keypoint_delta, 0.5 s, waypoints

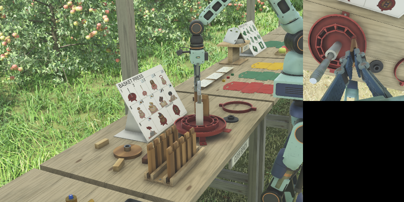R 187 502 1718, -1 100 0, 1 0 100, 7. Base. Camera 1509, -2 31 95, 100 6 0

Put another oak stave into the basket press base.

R499515501503499504503500490 B500500500
